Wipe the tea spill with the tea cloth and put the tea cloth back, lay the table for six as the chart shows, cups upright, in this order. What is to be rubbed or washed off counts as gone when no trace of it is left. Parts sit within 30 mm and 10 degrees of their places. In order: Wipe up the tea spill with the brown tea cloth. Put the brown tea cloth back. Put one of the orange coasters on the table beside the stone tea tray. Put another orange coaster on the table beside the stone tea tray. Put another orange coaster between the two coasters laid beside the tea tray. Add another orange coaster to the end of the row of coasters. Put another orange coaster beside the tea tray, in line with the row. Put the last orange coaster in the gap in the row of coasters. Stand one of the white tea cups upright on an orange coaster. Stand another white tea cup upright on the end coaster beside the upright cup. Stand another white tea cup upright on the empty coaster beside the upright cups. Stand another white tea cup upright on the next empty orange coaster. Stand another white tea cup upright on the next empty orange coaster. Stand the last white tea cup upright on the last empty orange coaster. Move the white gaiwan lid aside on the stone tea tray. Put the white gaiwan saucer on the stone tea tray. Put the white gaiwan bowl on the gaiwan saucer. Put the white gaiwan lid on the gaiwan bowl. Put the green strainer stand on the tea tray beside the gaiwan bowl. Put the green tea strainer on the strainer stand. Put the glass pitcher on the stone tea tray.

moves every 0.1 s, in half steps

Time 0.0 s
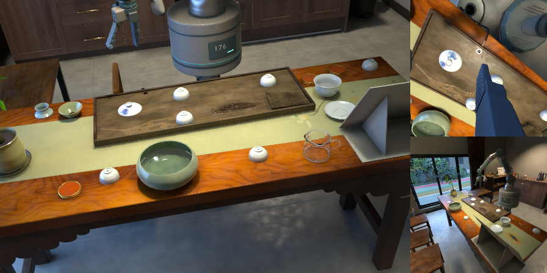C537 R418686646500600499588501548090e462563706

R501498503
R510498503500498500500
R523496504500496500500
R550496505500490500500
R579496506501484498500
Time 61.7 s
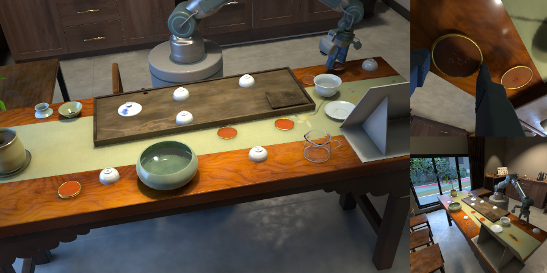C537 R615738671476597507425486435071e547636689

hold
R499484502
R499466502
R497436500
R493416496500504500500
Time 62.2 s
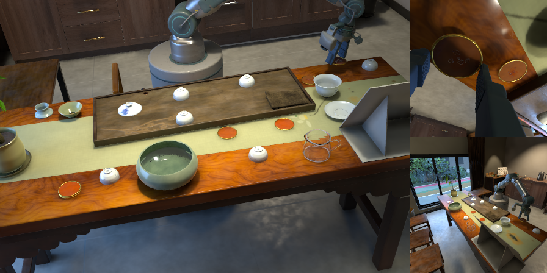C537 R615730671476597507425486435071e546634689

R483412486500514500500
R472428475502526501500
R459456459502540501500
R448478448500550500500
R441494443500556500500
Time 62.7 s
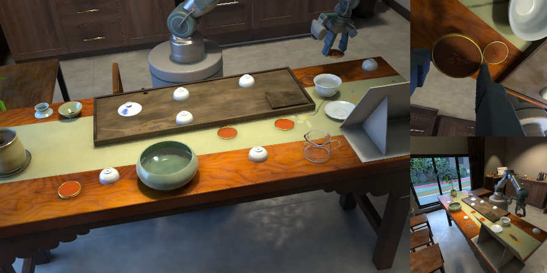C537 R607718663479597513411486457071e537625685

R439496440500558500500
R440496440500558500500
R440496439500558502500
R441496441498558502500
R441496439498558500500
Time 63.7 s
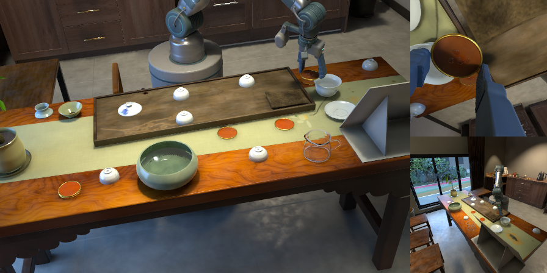C537 R577718631502597525421486559071e513612669

R442498438498558501500
R442498437500558500500
R441498437500558500500
R440496437500558500500
R440496436497558501500
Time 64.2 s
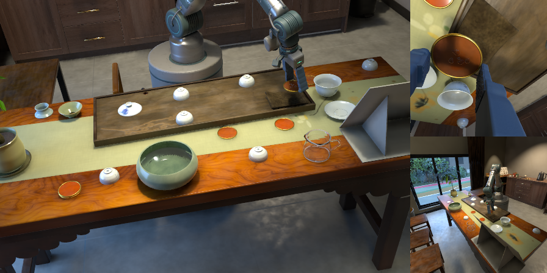C537 R562718615514597522460485591071e502608665

R439496436497558501500
R439498437499560502500
R439498436500560500500
R439498436498558500500
R441496435498558500500
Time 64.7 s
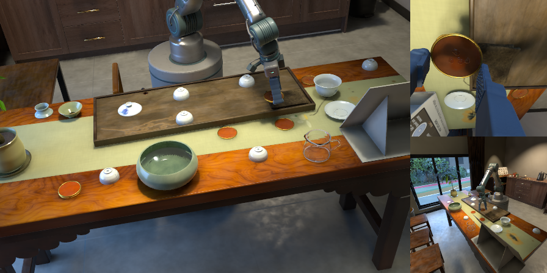C537 R547718598523597512510486598071e493607661

R443500437498558502500
R447512443498552502500
R453528454498544501500
R468556468498530501500
R481580483498518501500
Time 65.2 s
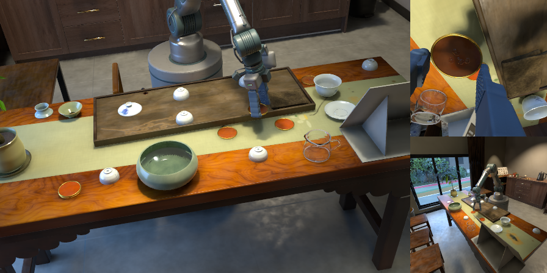C537 R536726586525597502546486588071e488608656

R492594493
R497590499
R499570503
R499546503
R499520503
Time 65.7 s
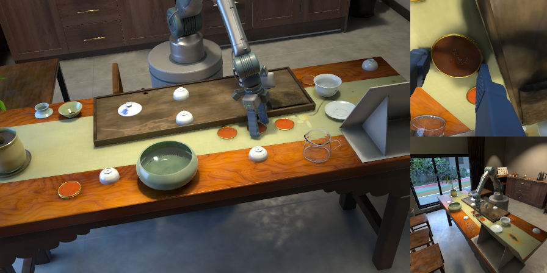C537 R536744585525597502548486587071e492616647

R499508503500502500500
hold
R499500503502500499513
hold
hold
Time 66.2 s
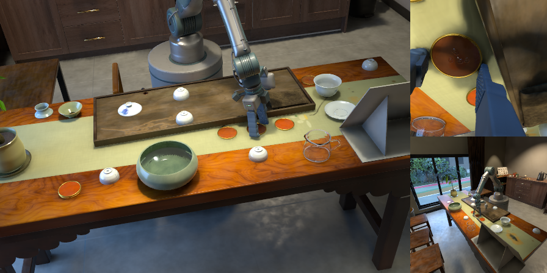C537 R536745585525597501548486587080e492616647

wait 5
R501500502
hold
hold
R502496503
R502490503
R501478506
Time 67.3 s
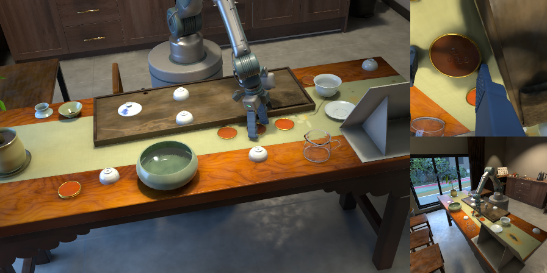C537 R536744586525597502548486587084e492616647

R499462505
R496442505
R494424501
R496412505500498500500
R503410512500494500500
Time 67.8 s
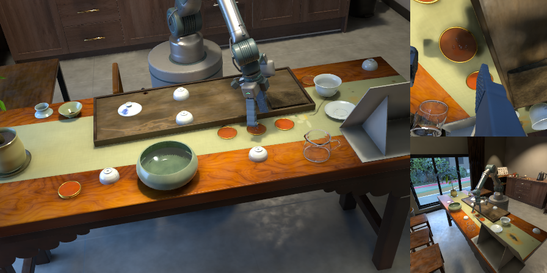C537 R535730586526597502548486587084e489610654

R518422531500482500500
R535442554500470500500
R551466580501456502500
R560486596501448502500
R566496602502444499500
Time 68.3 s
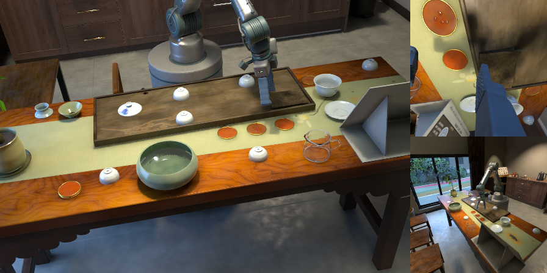C537 R545717601523597508521487597084e490604665

R565498604502444500500
R566496604502442500500
R565498605502442498500
R566498604502442498500
R566498606502442498500
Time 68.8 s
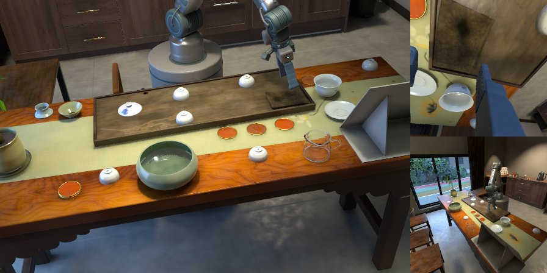C537 R561717627516597519472486595084e498603673

R567498605502440501500
R565498604503442499500
R564498604501442498500
R563500602501442498500
R558508594501446498500
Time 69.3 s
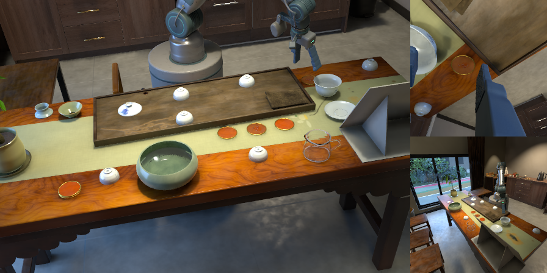C537 R578717653505597524429486569084e509604681

R550522580501454499500
R535542557502468499500
R520556538502480499500
R508552516
R500536504
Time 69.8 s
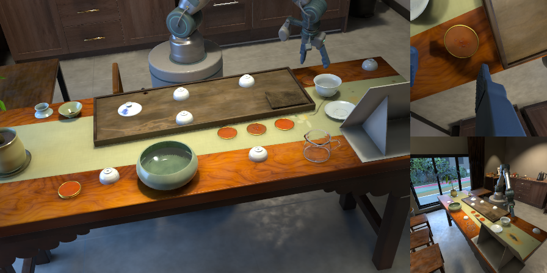C537 R587728666498597525413486548084e519610683

R497518499
hold
R498498501500500500500
hold
hold
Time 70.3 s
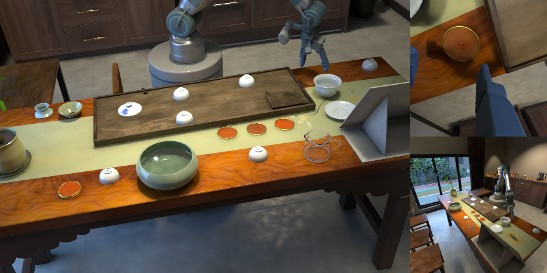C537 R587731666498597525414486548084e521611683

R497508502
R495522503
R494544506
R495558508
R497556506
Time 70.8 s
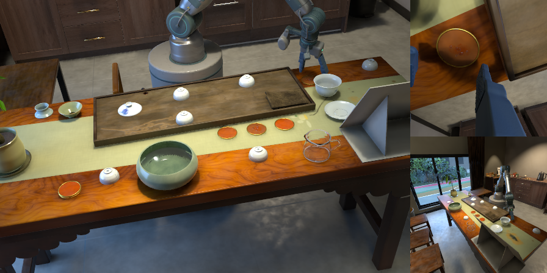C537 R586739667498597525414486548084e524614681

R498542504
R498522501
R500510500
hold
hold
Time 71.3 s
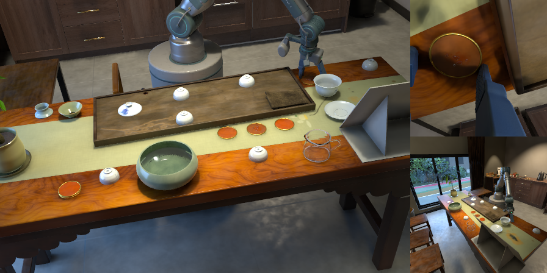C537 R587745667498597525414486548084e527617680

hold
R498500501500500500484
hold
hold
R493502504
hold
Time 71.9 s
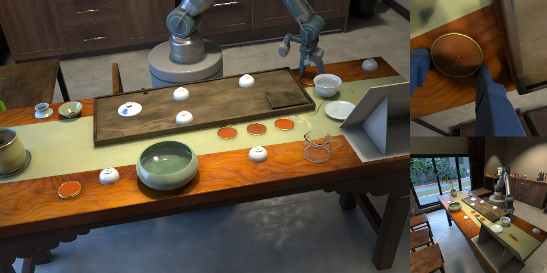C537 R587745667499597524413487548071e527617680

hold
R493500504
R493496504
R495484503
R498468501
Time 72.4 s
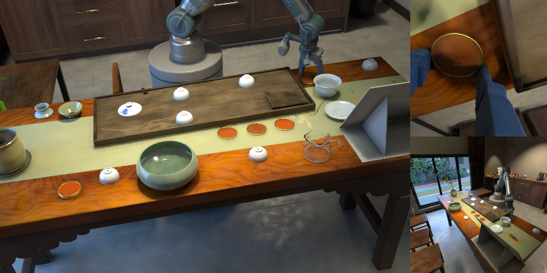C537 R587743667498597525414486548071e526616681

R497460499
R497466499
R498478501
hold
hold
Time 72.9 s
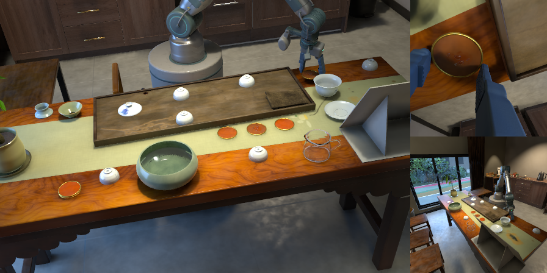C537 R587738667498597525414485548071e524614682

hold
hold
hold
R496496500
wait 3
R497482499
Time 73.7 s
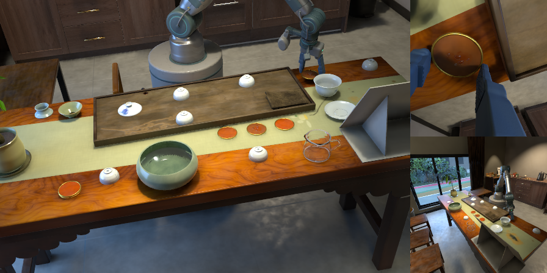C537 R587738667498597525414485548071e524614682

R497462499
R496432498499502498500
R491414493499504498500
R475414478500514500500
R456432459500528500500
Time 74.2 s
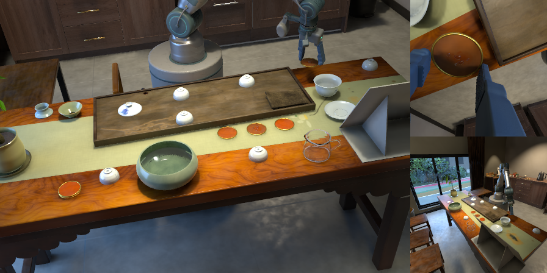C537 R583721664500597525417486554071e515607684

R433460436500544500500
R416480423500554500500
R407494414501558502500
R405496411500560500500
R405498413499560502500
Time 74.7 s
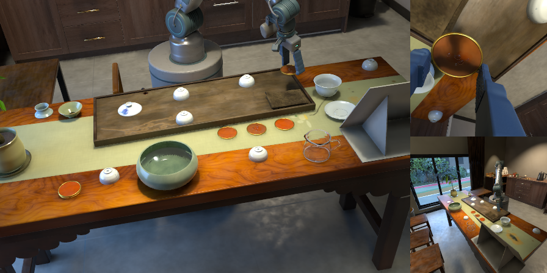C537 R563717644512597523451486586071e499600680

R404498414499560502500
R406498412499560502500
R404498410497560501500
R404498408498562502500
R402498410498562502500
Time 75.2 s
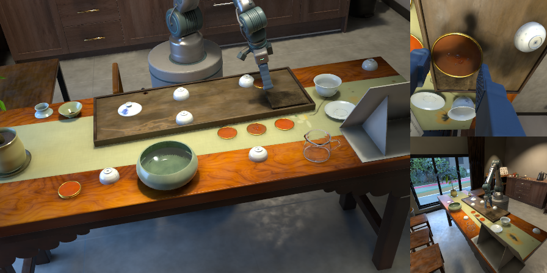C537 R539717621522597514502485599071e486598676

R405498409498560502500
R407500411498558502500
R406500411498560502500
R404498408499562503500
R401498408498562501500
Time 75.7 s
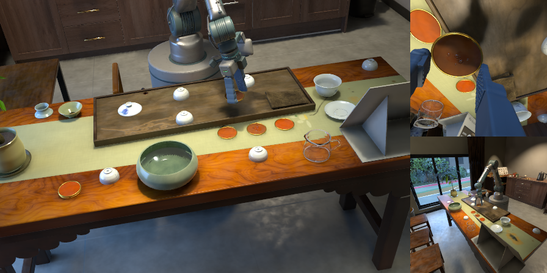C537 R515717599526597502551485584071e477598671

R403500408498562501500
R404500409497560502500
R407500412497558503500
R412508418497556503500
R420522426499552502500
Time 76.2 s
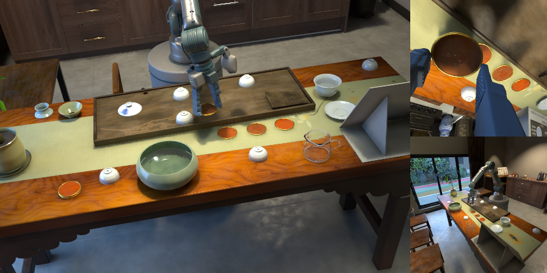C537 R492719577523597489586485549071e470601662

R442550445499538502500
R464578465499524502500
R484596485
R497596497
R501576503497500501500
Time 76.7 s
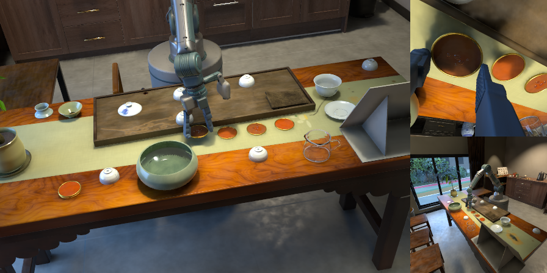C537 R485739570521597486592485535071e467610649

R501552503
R501526504
R501512503
R501502503
R501502503500500500513
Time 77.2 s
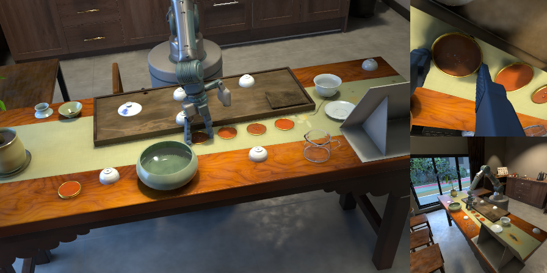C537 R485744570520597485593486535071e468613645

hold
R501500503
hold
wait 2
R502494501
R504488501
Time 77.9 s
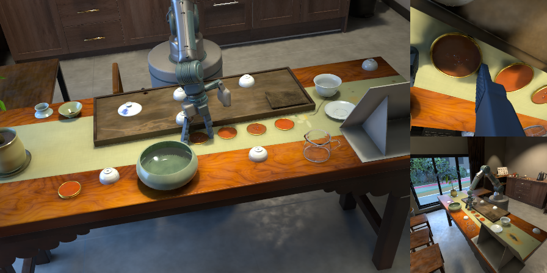C537 R485745571520597485593486535084e468613645

R503474503
R502460507
R492444506
R480438502498502499500
R456446493496508501500
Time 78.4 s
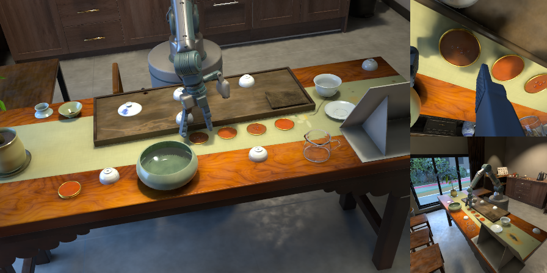C537 R483735571520597485593486535084e467608651

R429462486494512500500
R400480477490516499500
R383490471487518500500
R376496470487520501500
R376498468487522501500
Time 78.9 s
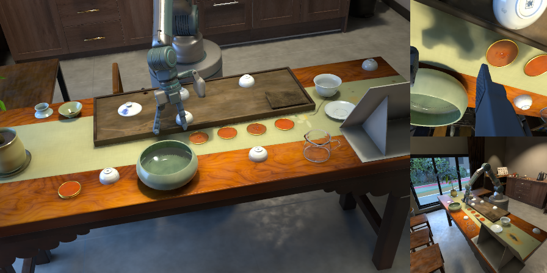C537 R459730565518595474596488523084e457607653

R375498470487522501500
R373498469486522502500
R371496467486522502500
R370496468486522501500
R374496467488520501500
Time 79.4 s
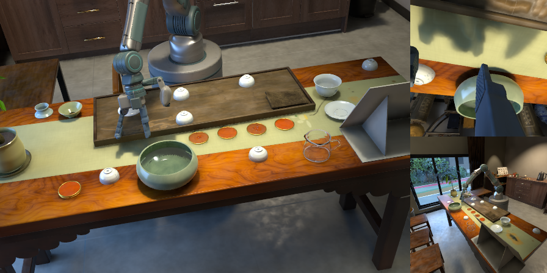C537 R427729556512591461599489506084e443611651

R379498466488520502500
R387498454488518502500
R397496439490516500500
R411498419492512501500
R424498405494510503500
